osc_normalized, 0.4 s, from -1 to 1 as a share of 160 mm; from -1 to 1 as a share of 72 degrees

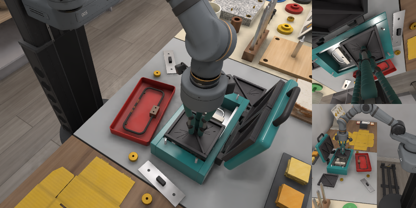R 638 -125 88, 3 4 -100, 28 -96 -3, 13. Base. Camera 748 -508 647, -35 54 -77, 84 55 1

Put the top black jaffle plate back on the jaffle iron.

[-0.013, -0.015, -0.022, 0.000, 0.000, 0.000, 0.88, 0.000, 0.000, 0.000]
